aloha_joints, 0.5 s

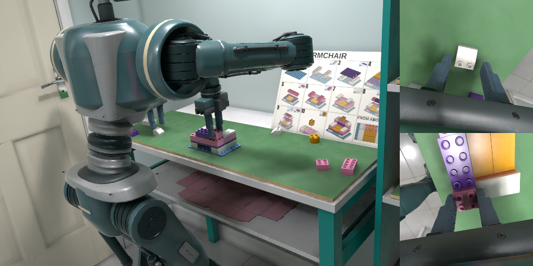R joints 83 26 -101 122 -103 82 8, 316 -50 91, 0 0 -100, 100 0 0, 30. L joints 97 68 -124 123 -103 66 -21, 346 292 56, 0 0 -100, -98 -21 0, 44. Torso joints 410. Base. Camera -535 -880 531, 64 68 -35, 69 -71 -12
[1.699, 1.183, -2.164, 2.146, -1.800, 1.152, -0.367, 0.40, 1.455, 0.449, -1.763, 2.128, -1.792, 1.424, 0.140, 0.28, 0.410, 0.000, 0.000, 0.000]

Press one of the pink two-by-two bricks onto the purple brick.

[1.699, 1.182, -2.164, 2.145, -1.799, 1.152, -0.368, 0.40, 1.444, 0.447, -1.772, 2.116, -1.806, 1.415, 0.134, 0.00, 0.410, 0.000, 0.000, 0.000]
